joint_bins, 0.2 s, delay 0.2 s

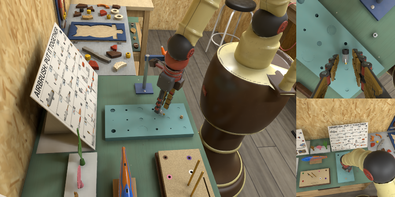R joints -29 20 18 116 -13 24 -98, 462 211 64, 7 -7 -99, -65 -76 0, 34. Torso joints 256. Base. Camera 635 855 713, -13 -72 -68, -99 9 10

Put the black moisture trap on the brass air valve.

129 128 128 128 130 128 126 66 128 128 128 128
